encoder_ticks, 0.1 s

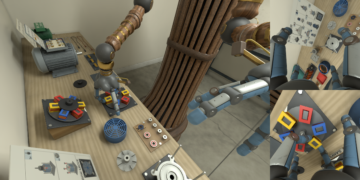R joints -11 19 -15 57 4 -75 33, 616 -41 45, 0 -1 -100, 99 -15 0, 34, tips 0 -28 178, 119 0 176, 0 26 178, -115 0 177. L joints 15 4 20 112 28 -88 26, 633 455 356, 61 -17 -77, -50 -84 -20, 195, tips 0 110 179, 110 0 179, 0 -110 179, -110 0 179. Torso joints 706. Base. Camera 877 418 590, -53 -52 -67, -75 66 8
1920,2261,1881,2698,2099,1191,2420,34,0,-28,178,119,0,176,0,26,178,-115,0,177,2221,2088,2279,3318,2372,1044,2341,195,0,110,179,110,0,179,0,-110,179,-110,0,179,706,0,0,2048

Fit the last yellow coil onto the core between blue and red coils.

1921,2260,1881,2699,2099,1191,2420,33,0,-29,178,119,0,176,0,26,178,-115,0,177,2221,2089,2279,3318,2372,1044,2341,195,0,110,179,110,0,179,0,-110,179,-110,0,179,706,0,0,2048
